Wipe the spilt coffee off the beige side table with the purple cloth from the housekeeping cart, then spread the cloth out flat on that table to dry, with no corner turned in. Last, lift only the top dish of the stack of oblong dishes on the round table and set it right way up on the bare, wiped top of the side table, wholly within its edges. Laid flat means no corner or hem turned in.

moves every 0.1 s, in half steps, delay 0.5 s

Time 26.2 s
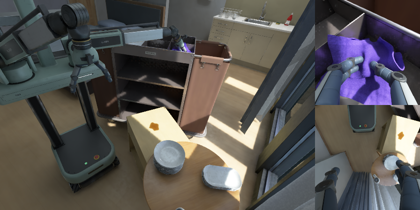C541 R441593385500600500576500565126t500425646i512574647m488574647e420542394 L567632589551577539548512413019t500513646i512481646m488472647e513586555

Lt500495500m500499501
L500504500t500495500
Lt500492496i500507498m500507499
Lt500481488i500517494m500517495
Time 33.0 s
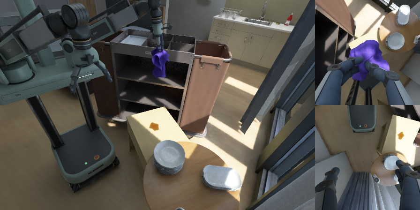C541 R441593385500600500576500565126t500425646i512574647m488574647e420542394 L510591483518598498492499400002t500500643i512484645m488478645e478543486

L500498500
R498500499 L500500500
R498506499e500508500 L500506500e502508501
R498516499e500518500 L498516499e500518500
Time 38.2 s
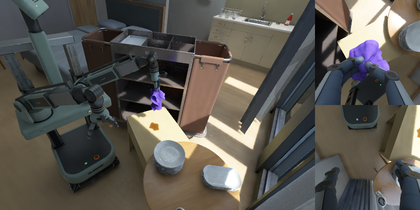C541 R441666385500600500576500565126t500425646i512574647m488574647e420615394 L510664484518598498492499400002t500500643i512484645m488478645e477616487

L499604498500500508500
L499620496502500509500
L499628496501500511500
L499630496501500511500
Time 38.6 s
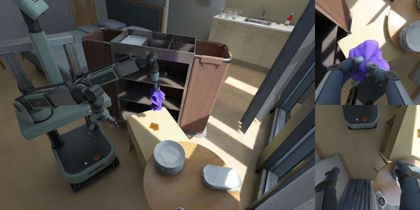C541 R441666385500600500576500565126t500425646i512574647m488574647e420615394 L510668483517599498492500400002t500500643i512484645m488478645e478618486

L499630496501500511500
L499630496502500509500
L499630496502500509500
L499628498502500509500
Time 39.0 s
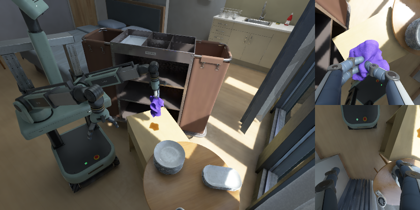C541 R441666385500600500576500565126t500425646i512574647m488574647e420615394 L510684483512599499492500400002t500500643i512484645m488478645e479629486

L498628501500500508500
L493622510500500508500
L488616521
R500498500 L483606531
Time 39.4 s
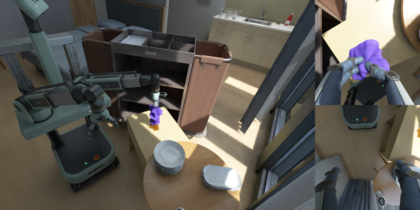C541 R441666385500600500576500565126t500425646i512574647m488574647e420615394 L510710482505600500492500400002t500500643i512484645m488478645e482652485

L481600536
L481592536
L482586532
L488572521
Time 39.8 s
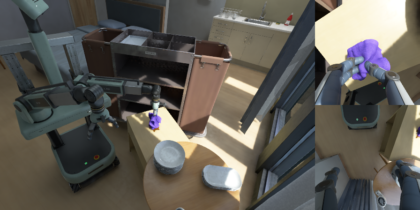C541 R441666385500600500576500565126t500425646i512574647m488574647e420615394 L509731484500600500492500400002t500500643i512484645m488478645e484670486

L493556510
L497534503
hold
Li500521492
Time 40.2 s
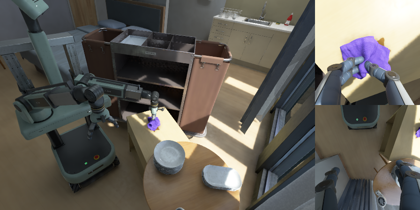C541 R441666385500600500576500565126t500425646i512574647m488574647e420615394 L507746489500600500492500400002t500500643i512484645m488478645e482680490

L498508499
hold
hold
L490506491
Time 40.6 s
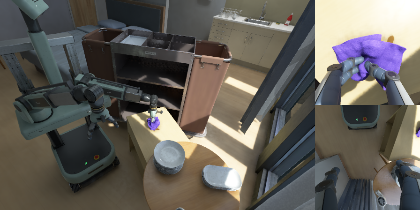C541 R441666385500600500576500565126t500425646i512574647m488574647e420615394 L506755491501600500492500400001t500500643i512485644m488478645e481689492

L476504474
L468502451
L470502429
L490500418
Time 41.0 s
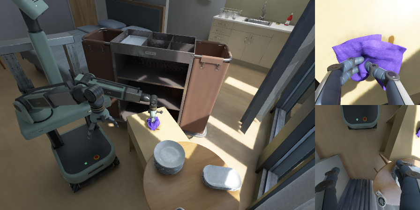C541 R441666385500600500576500565126t500425646i512574647m488574647e420615394 L506755491501600500492500400001t500500643i512485644m488478645e481689492

L517502418
L546502432
L569502453
L581500486
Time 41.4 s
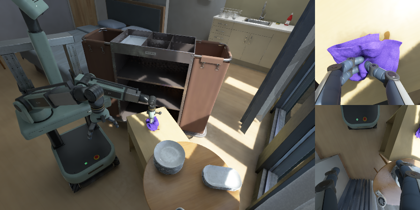C541 R441666385500600500576500565126t500425646i512574647m488574647e420615394 L502755485501600500492501400001t500500643i512484645m488478645e477688487

L580500519
L565500550
L540502572
L507500579
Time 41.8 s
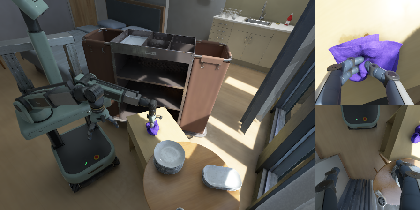C541 R441666385500600500576500565126t500425646i512574647m488574647e420615394 L506755475500600501492501400001t500500643i512484645m488478645e480689479

L474500578
L446500559
L426500535
L419500500
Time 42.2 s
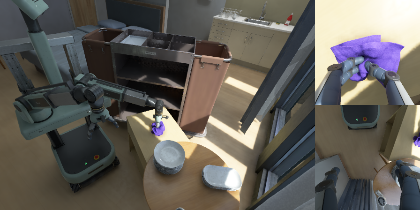C541 R441666385500600500576500565126t500425646i512574647m488574647e420615394 L518755479500600500492500400001t500500643i512485645m488478645e494689482

L426500467
L449500440
L480498424
L515500425
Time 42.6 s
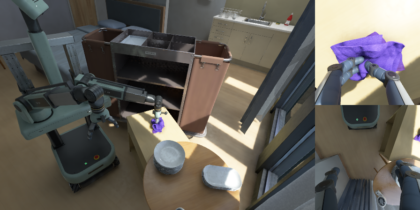C541 R441666385500600500576500565126t500425646i512574647m488574647e420615394 L512755490501600500492500400001t500500643i512485645m488478645e487689491

L549500439
L568500472
L573500508
L553500542
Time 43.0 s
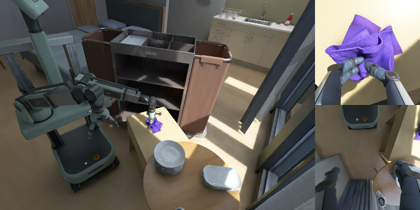C541 R441666385500600500576500565126t500425646i512574647m488574647e420615394 L502755483500600500492500400001t500500643i512485645m488478645e478689485

L519500566
L484500562
L455500541
L453500518
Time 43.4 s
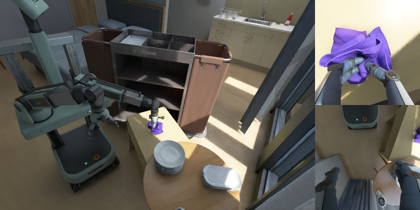C541 R441666385500600500576500565126t500425646i512574647m488574647e420615394 L510755476500600500492500400001t500500643i512485645m488478645e484689479

L467500505
L485500502
hold
hold
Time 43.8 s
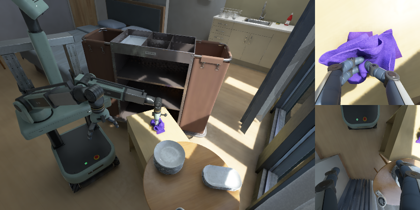C541 R441666385500600500576500565126t500425646i512574647m488574647e420615394 L513755485500600500492500400001t500500643i512485645m488478645e490689486

hold
hold
R500504506509506496500t500510500i500490500m500490500 L500474500
R504510516519512491500t500512500i500488500m500488500 L498448499
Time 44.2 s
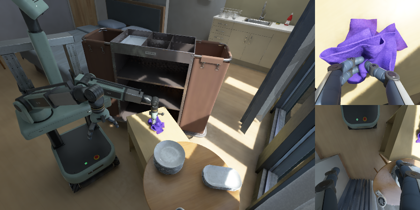C541 R441666385500600500576500565126t500425646i512574647m488574647e420615394 L508755486500600500492500400001t500500643i512485645m488478645e483689488

R505516526534520489500t500511500i500489500m500489500 L498410499499500496500
R507520533544526490500t500508499i500490499m500490499 L498386499498500493500
R509524536554530492500t500507500i500489500m500489500 L498368499498500493500
R509526536557532496500t500506500i500489500m500489500 L499362498498502493500
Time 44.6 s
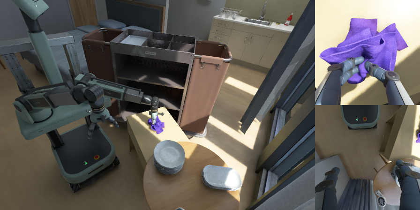C541 R441666385500600501576499565126t500427646i512572647m488572647e420615394 L508755486500600500492500400001t500500643i512485645m488478645e483689488

R509526536561532499500t500506500i500488500m500488500 L497360495498502493500
R509524536560532500500t500507500i500489500m500489500 L494360492496500493500
R509524536562532503500t500507500i500489500m500489500 L487362486496500493500
R507524535560534500500t500508500i500488500m500488500 L483364479
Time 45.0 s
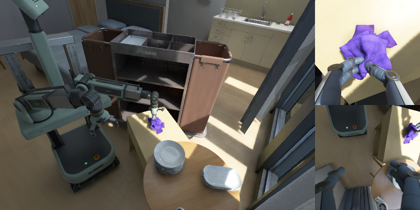C541 R443670391508597523584481551100t500440646i512557647m488557647e417620387 L508738486503600499492499400001t500500643i512485645m488478645e481675489

R507526535561534499500t500509500i500488500m500488500 L477366471498500493500
R505524535559534496500t500509500i500488500m500488500 L471368463498500493500
R507524535559534496500t500509500i500495500m500495500 L465372455496500493500
R506524537559536496500t500509500i500495500m500495500 L459378447496500493500
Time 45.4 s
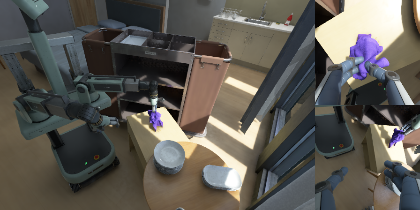C541 R444674398515583553591467525079t500448646i512544647m488544647e415630378 L507714485508600497492498400001t500500643i512485645m488478645e478656489

R506526537559536496500t500512500i500497500m500497500 L455384439496500493500
R506528537557536496500t500501500i500498500m500498500 L450388434
R506528539557534496500t500508498i500491498m500491498 L447390431497500495500
R507528541558534494500t500505500i500499500m500499500 L447392429497500495500
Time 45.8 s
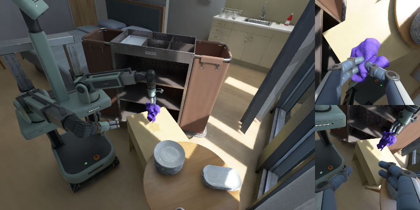C541 R446677404527563572593463498059t500456646i512532647m488532647e410642374 L504694481511599496492497400001t500500643i512485645m488478645e474642486

R506528543560534494500t500512497i500493498m500493498 L447396429496500493500
R508528546557536496500t500503501i500503501m500503501 L450404434
R508528546557534497500 L459420447497502495500
R508528546555532497500t500497501i500504501m500504501 L470440460
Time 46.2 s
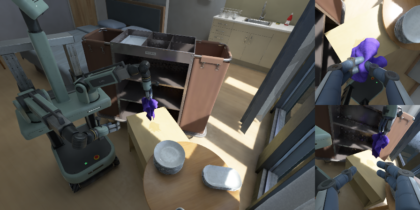C541 R448682412547532583587468463046t500465646i512528647m488528647e399663376 L495672469516599494492495400001t500500643i512485645m488478645e463623477

R507526541547528497500 L484466477
R505520535536524498500 L493484488498500499500
R502512521523516498500
hold
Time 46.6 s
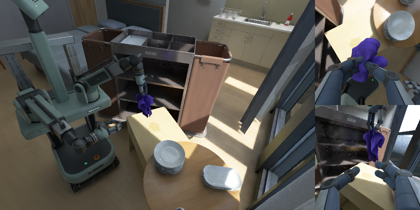C541 R450686419564502577576484437037t500472645i512526647m488526647e391681387 L487655458520598493492494401001t500500643i512485645m488478645e455610469

hold
hold
hold
hold
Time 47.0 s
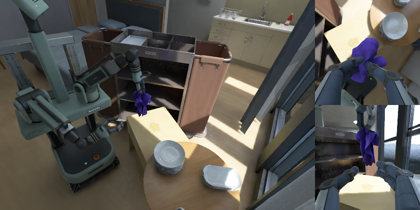C541 R451689425574484565566499425040t500471645i512528647m488528647e385692398 L485651455520598492491494401001t500500643i512485645m488478645e454607467

hold
hold
hold
L498498499
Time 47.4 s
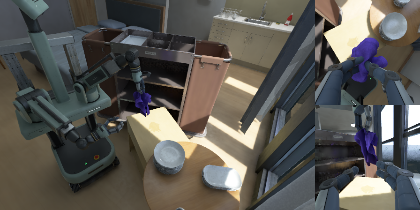C541 R451690425575482564565500424040t500471645i512528647m488528647e385693399 L485651454520598492491493401001t500500643i512485645m488478645e454607467

hold
hold
hold
hold
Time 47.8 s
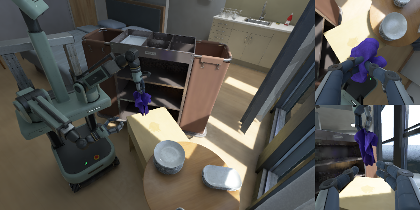C541 R451690425575482564565500424040t500471645i512528647m488528647e385693399 L485651454520598492491493401001t500500643i512485645m488478645e454607467

hold
hold
hold
hold
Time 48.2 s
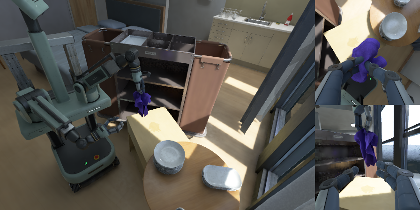C541 R451690425575482564565500424040t500471645i512528647m488528647e385693399 L484651455520598492491493401001t500500643i512485645m488478645e453607467

hold
hold
hold
hold
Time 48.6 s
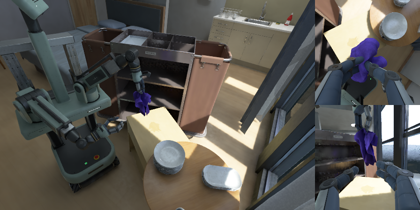C541 R451690425575482564565500424040t500471645i512528647m488528647e385693399 L484651455520598492491493401001t500500643i512485645m488478645e453607467

hold
hold
hold
hold
